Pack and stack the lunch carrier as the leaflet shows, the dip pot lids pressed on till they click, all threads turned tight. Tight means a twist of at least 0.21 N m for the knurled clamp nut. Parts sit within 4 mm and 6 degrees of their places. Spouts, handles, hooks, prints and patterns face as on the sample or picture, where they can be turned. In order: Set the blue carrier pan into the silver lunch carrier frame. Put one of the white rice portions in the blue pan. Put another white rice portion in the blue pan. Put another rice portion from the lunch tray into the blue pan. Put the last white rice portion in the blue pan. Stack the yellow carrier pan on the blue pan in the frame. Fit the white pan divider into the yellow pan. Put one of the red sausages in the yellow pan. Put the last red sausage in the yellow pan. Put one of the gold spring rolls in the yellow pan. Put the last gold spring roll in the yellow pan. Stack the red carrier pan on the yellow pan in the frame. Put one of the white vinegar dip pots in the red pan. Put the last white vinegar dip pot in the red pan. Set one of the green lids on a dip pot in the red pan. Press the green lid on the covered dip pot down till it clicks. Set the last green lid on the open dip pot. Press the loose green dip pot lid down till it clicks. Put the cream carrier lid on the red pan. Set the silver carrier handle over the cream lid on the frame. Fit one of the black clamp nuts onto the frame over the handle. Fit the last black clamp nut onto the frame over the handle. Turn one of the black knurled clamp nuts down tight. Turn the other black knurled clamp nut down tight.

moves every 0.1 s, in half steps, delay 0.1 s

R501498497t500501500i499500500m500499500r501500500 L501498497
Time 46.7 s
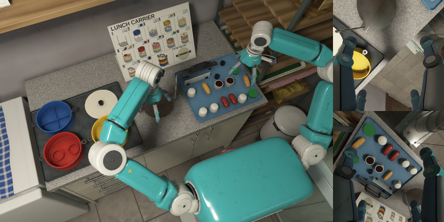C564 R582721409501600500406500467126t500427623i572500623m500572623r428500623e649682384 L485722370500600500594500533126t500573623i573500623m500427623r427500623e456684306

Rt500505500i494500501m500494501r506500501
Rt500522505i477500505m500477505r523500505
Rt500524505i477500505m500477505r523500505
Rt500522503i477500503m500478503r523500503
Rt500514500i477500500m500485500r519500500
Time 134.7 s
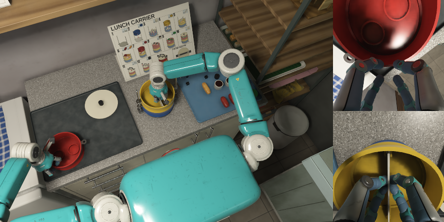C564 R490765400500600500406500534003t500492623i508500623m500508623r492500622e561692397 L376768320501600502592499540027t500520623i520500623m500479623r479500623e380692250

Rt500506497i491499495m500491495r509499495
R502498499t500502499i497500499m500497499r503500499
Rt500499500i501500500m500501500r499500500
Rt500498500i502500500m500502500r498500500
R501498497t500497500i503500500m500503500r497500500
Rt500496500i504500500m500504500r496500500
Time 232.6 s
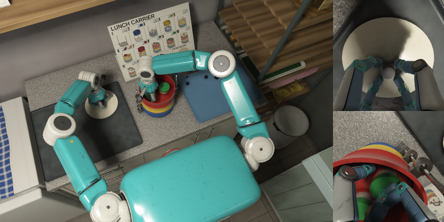C564 R479755400500600501458499591061t500462623i483500578m500536624r512500601e549683389 L416781403500600500591500541031t500522623i523500623m500477623r478500623e407703336

R499524496i500500501r500500501
Ri500500501
Ri500500501r500500501
Ri500500501
Ri500500501
Ri500500501
Ri500500501 L499500503
Rr500500501 L497500505
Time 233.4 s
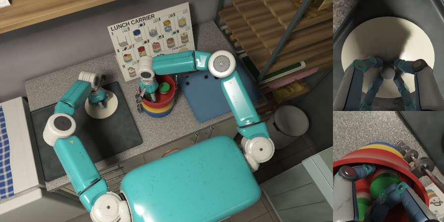C564 R479756400499600501458499591061t500462623i483500576m500536624r512500599e549683389 L416781403500600501591500541031t500522623i523500623m500477623r478500623e407704336

Ri500500501
hold
Ri500500501
Ri500500501
R498516494t500502499i499500504m500498499 Lt500495500i495500500m500506500r504500500
R498504494
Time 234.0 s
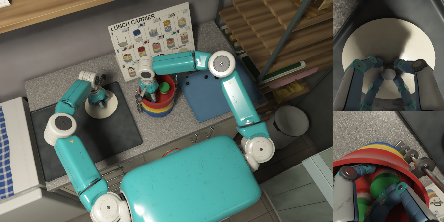C564 R479756400499600501458499591061t500462623i484500575m500536624r512500598e549683389 L416781404500600501591500541031t500522623i523500623m500477623r478500623e407704336

R499486496t500503499r500500501 Lt500494500i495500500m500506500r504500501
R501464496t500502499e501480491 Lt500494500i495500500m500506499r505500500
R501454496 Lt500499500i495500500m500502500r499500500
R501464496 Li495500500m500501499r499500499
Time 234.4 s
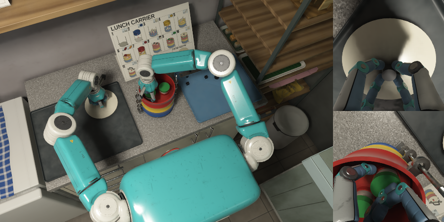C564 R479753399500600500458500591056t500465622i483500577m500535623r510500601e549681389 L415782404500600500591500541021t500517624i517500623m500482624r481500624e407704336

R500478500 Lt500496498i498500499m500504498r504500498
Rt500499501 Lt500484492i482500490m500521489r522500489
Rt500498501 Lt500475485i471500479m500533478r534500478
Rt500497502 Lt500475484i469500476m500534475r535500476
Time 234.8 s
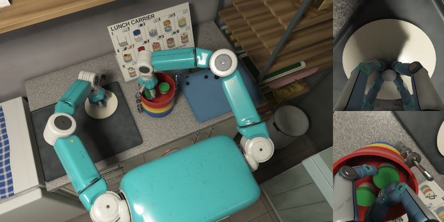C564 R479748399500600500458500591056t500465622i482500577m500535623r510500601e550679388 L415782404500600500591500541019t500515623i514500623m500483624r481500623e407704336

Lm500535474
R501498497 Lt500476484i470500477r535500475
Rt500499500 L501496497t500475483i469500476m499536472r536500474
L503496495i469500475r536500473
Lt500475482i468500474m499537470r537500472
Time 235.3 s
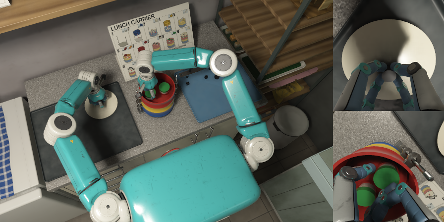C564 R479748399500600500458500591059t500462624i482500577m500535623r510500601e550679388 L416782404500600500591500541016t500514623i513500622m500484623r482500623e407704336

L501496497t500474481
Li467500473m499538469r538500471
Lt500473481i466500472m499539468r538500470
R501494497t500505500i510500523m500495500r485500514 Lt500473480i466500471m499540466r539500468
R504472501t500512500i541500546m500489500r466500523 Lt500472479i465500469m499540465r540500467
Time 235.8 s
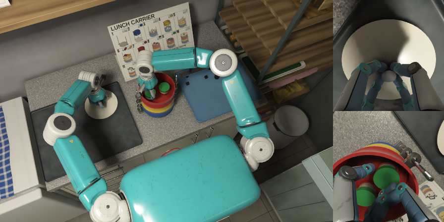C564 R479748399500600500458500591060t500462623i482500577m500535623r510500601e550679388 L416782404500600500591500541016t500513623i513500622m500484623r482500623e407704336

R507452502500498500500t500512500m500492500r468500519 Lm499541464r540500466
R504464501t500506499m500494499 L503496497t500471478i464499468m499541463r541500465e496508499
R501486497t500502499i516500507r493500502 Li464499467m499541462e493520498
Rt500503500i506500502m500497500r497500501 L501498497i464499467m499542462r541499464e489526499
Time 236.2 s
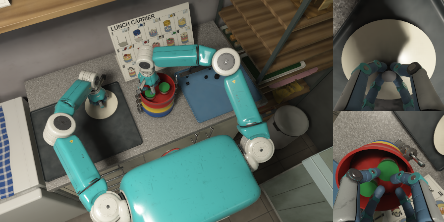C564 R480741400500600500457500590040t500473623i517500621m500526623r480500622e551677387 L416781403500600501591500541016t500513623i513500622m500484623r482500623e407704336

Li464499467m499542462r541499464e486532496
R510488505500498500500 L501490497i464499467m499542462r541499464e488524495
R535464525500490500500i501500500 L501466497500500500500i464499467m498542462r541499464e494496495
R560446546500480500500 L502438499i464499467m498542462r541499464e498472494
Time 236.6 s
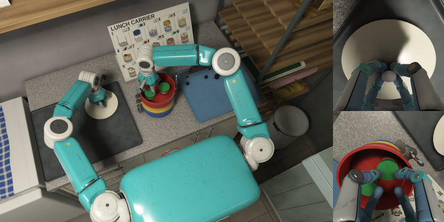C564 R480741401500600500457500590034t500476623i523500623m500524623r477500623e552676387 L416781403500600500591500542016t500513623i513500622m500484623r482500623e404709334

R575452558500474500500 L504408501i464499467m498542462r541499464e500456492
R581466565500472500500 L506392498i464499467m498542462r541499464
R582480569500472500500e564504516 L510388497t499471477i464499467m498542461r541499464
R585488570500472500500e559506513 L516388499t499471477i464499467m498542461r541499464
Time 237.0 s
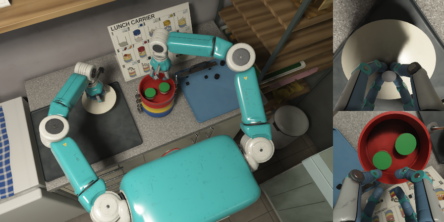C564 R495731413500600500441500581034t500476623i523500623m500523623r477500623e565675390 L416764404500600500591500542016t500513623i513500622m500484623r482500623e404701333

R586494568499472498500 L525392499t499471478i464499468m498542462r541499464
R586498568501472497500 L535396499t499471478i464499467m498542461r541499464
R584502568502470499500 L548400500t499471478i464499467m498542461r542499464e540446507
R584510568500470500500 L563408499t499471478i464499468m498542461r542499464
